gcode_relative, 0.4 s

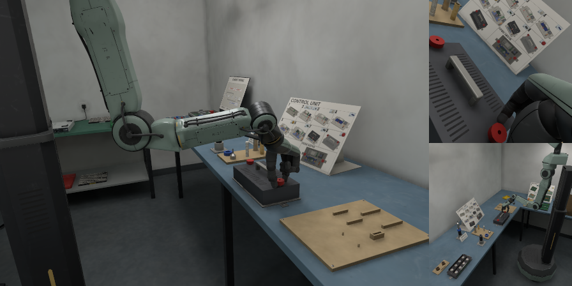R 547 -142 880, 1 1 -100, 98 22 1, 23, tips 20 27 149, 20 85 150, 8 54 84, -13 50 76. Base. Camera -57 -763 1255, 48 83 -27, 86 -51 -5

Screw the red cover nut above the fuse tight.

G91 G1 X-3.3 Y-8.7 Z1.9 A-0.2 B0.2 C0.0 S23.2
M100 (middle) 0.0 -0.3 2.5
M100 (ring) 0.0 -0.6 1.1
